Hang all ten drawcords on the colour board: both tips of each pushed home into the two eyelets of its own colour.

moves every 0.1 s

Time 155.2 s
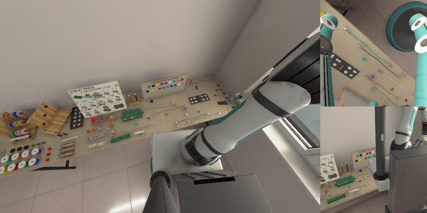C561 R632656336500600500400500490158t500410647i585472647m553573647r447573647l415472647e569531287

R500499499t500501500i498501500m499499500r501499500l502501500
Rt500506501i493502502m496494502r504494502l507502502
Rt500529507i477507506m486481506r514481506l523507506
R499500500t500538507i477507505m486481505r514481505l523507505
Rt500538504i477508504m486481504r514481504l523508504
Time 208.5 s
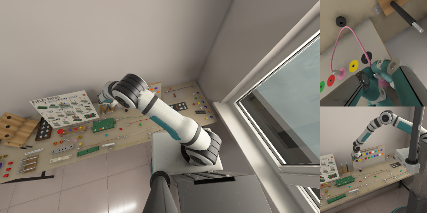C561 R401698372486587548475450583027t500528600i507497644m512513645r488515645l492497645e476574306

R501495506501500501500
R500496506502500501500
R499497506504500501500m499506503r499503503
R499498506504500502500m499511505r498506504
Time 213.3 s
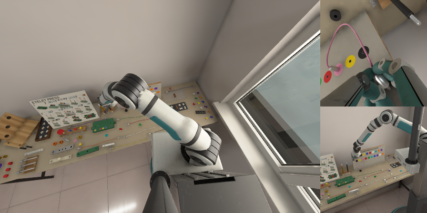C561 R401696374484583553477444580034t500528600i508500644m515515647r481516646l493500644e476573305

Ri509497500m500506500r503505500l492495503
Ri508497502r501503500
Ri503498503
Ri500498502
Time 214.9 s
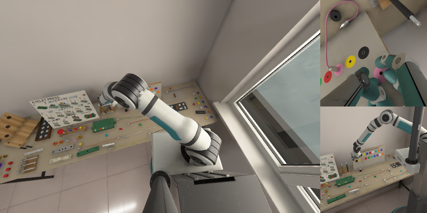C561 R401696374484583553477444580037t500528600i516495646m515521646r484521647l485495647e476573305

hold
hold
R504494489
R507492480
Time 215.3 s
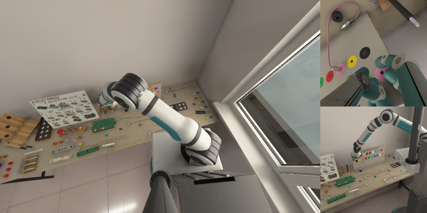C561 R402695370484583553477444580038t500528600i516495646m515521647r484521647l485495647e476572304

R509500476498500500500
R509514477495500500500i499500501
R505530486493500498500
R503543496492499497500
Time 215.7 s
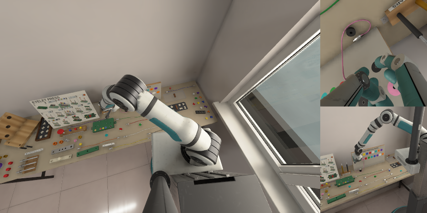C561 R404704363486587547475451584038t500528600i516495647m515521647r484521647l485495647e475572303

R501549499492498496500
R500546497492497495500
R501540496493499497500
R501534497494501500500
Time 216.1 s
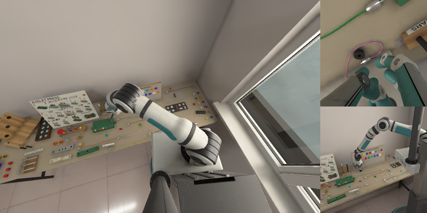C561 R404724362490593536471462588038t500528600i515495647m515521647r484521647l485495647e471588307

R501527498496502501500
R502520498497502501500
R501510498
R501502499
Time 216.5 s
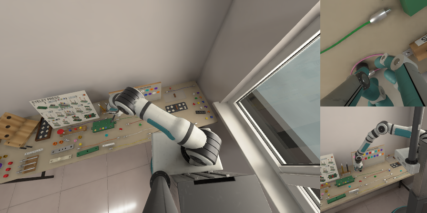C561 R404732362490594533474466590038t500528600i515495647m515521647r484521647l485495647e469595309

hold
hold
Ri490503499m494492501r506492501l491497500
Ri481506488
Ri481506487m494492500r506492500l491497499
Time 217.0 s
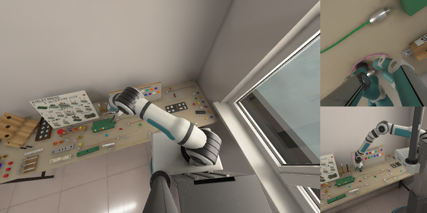C561 R404732362490594533474466590030t500528600i507498645m512517648r487517648l480494647e469595309

Ri482506487m495493499r505493499l490497500
Ri484505485l489496500
Ri485505484l488496501
Rr502498499
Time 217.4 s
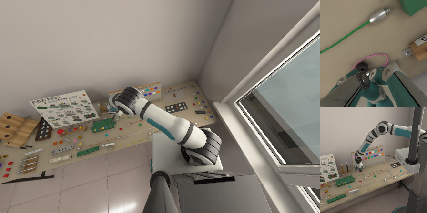C561 R404732362490594533474466590020t500528600i486505626m508510647r492511647l468490646e469595309

Ri494502490
Ri496501491
Ri496501491
Ri496501491
Ri496501490
Ri496501490l510503500
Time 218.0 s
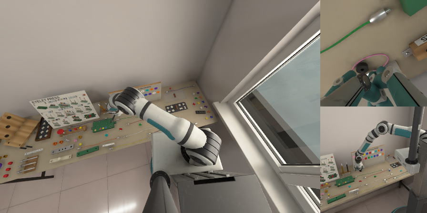C561 R404732362490594533474466590020t500529597i483506617m507510647r492510647l464488647e469595309

Ri496500490l509503502
Ri496500490l519506493
Ri496500489l520506491
Ri496500489l519506490
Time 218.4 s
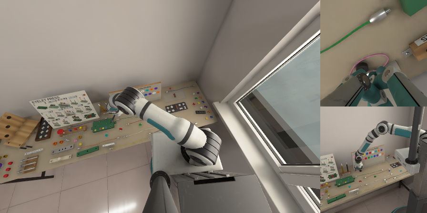C561 R404732362490594533474466590020t500530596i483507613m507510647r492510647l484495641e469595309

Ri496500489l518506488
Ri496500489l517506487
Rl516505486
Rl514505485
